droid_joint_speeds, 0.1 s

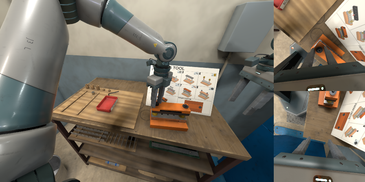R joints 116 46 -95 97 -71 101 -52, 590 -282 184, 0 0 -100, 97 25 0, 78. L joints 140 15 -132 108 -45 61 124, 525 73 137, 0 0 -100, 88 -47 0, 42. Torso joints 578. Base. Head 22 33. Camera 138 34 463, 77 31 -55, 37 -93 0

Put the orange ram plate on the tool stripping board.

[0.00, 0.00, 0.00, 0.00, 0.00, 0.00, 0.00, 0.39, 0.01, 0.05, 0.10, -0.06, 0.02, 0.15, -0.11, 0.68, -0.001, 0.000, 0.000, 0.00, 0.00, 0.00]
